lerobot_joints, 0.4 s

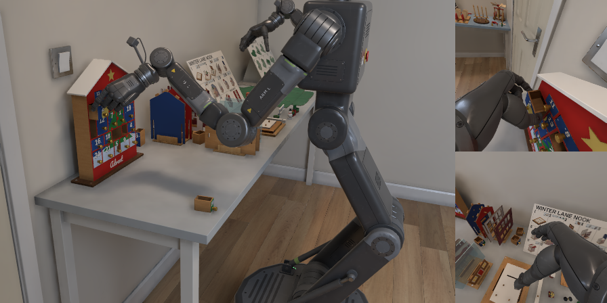R joints 3 61 34 99 90 -89 11, 382 -461 337, 0 50 -86, 100 0 0, 96, tips 15 -12 123, 21 106 124, 4 106 125, -13 107 122, -28 104 102. L joints 31 12 -9 96 -27 -87 105, 601 338 246, 73 -1 -68, 0 -100 1, 30, tips 15 -16 124, 15 -76 125, 6 -45 63, -10 -43 55, -22 -42 51. Torso joints 375. Base. Camera -179 1388 587, 32 -88 -35, -94 -35 3
{"right_j1.pos": 3.0, "right_j2.pos": 60.7, "right_j3.pos": 33.6, "right_j4.pos": 99.4, "right_j5.pos": 89.8, "right_j6.pos": -89.2, "right_j7.pos": 10.9, "right_grip.pos": 100, "right_thumb_x.pos": 14.9, "right_thumb_y.pos": -12.0, "right_thumb_z.pos": 123.1, "right_index_x.pos": 21.1, "right_index_y.pos": 105.7, "right_index_z.pos": 124.2, "right_middle_x.pos": 3.9, "right_middle_y.pos": 106.3, "right_middle_z.pos": 125.3, "right_ring_x.pos": -12.5, "right_ring_y.pos": 106.7, "right_ring_z.pos": 121.6, "right_little_x.pos": -28.2, "right_little_y.pos": 104.4, "right_little_z.pos": 102.2, "left_j1.pos": 31.4, "left_j2.pos": 12.0, "left_j3.pos": -9.3, "left_j4.pos": 96.3, "left_j5.pos": -26.7, "left_j6.pos": -87.5, "left_j7.pos": 105.3, "left_grip.pos": 31, "left_thumb_x.pos": 15.4, "left_thumb_y.pos": -15.7, "left_thumb_z.pos": 124.4, "left_index_x.pos": 15.2, "left_index_y.pos": -76.4, "left_index_z.pos": 125.5, "left_middle_x.pos": 6.4, "left_middle_y.pos": -44.8, "left_middle_z.pos": 63.2, "left_ring_x.pos": -9.9, "left_ring_y.pos": -43.4, "left_ring_z.pos": 55.4, "left_little_x.pos": -21.9, "left_little_y.pos": -42.2, "left_little_z.pos": 50.6, "t1.pos": 375.5, "forward.pos": 0.0, "left.pos": 0.0, "turn_left.pos": 0.0}

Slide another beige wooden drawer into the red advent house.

{"right_j1.pos": 3.0, "right_j2.pos": 60.7, "right_j3.pos": 33.6, "right_j4.pos": 99.4, "right_j5.pos": 89.8, "right_j6.pos": -89.2, "right_j7.pos": 10.9, "right_grip.pos": 100, "right_thumb_x.pos": 14.9, "right_thumb_y.pos": -12.0, "right_thumb_z.pos": 123.1, "right_index_x.pos": 21.1, "right_index_y.pos": 105.6, "right_index_z.pos": 124.2, "right_middle_x.pos": 3.9, "right_middle_y.pos": 106.3, "right_middle_z.pos": 125.3, "right_ring_x.pos": -12.6, "right_ring_y.pos": 106.7, "right_ring_z.pos": 121.6, "right_little_x.pos": -28.2, "right_little_y.pos": 104.3, "right_little_z.pos": 102.2, "left_j1.pos": 31.9, "left_j2.pos": 11.9, "left_j3.pos": -9.2, "left_j4.pos": 95.7, "left_j5.pos": -26.6, "left_j6.pos": -87.3, "left_j7.pos": 105.2, "left_grip.pos": 15, "left_thumb_x.pos": 17.1, "left_thumb_y.pos": -36.2, "left_thumb_z.pos": 120.4, "left_index_x.pos": 17.1, "left_index_y.pos": -56.2, "left_index_z.pos": 121.3, "left_middle_x.pos": 6.4, "left_middle_y.pos": -44.8, "left_middle_z.pos": 63.1, "left_ring_x.pos": -10.0, "left_ring_y.pos": -43.7, "left_ring_z.pos": 55.2, "left_little_x.pos": -21.5, "left_little_y.pos": -42.1, "left_little_z.pos": 50.6, "t1.pos": 375.5, "forward.pos": 0.1, "left.pos": 0.0, "turn_left.pos": 0.0}
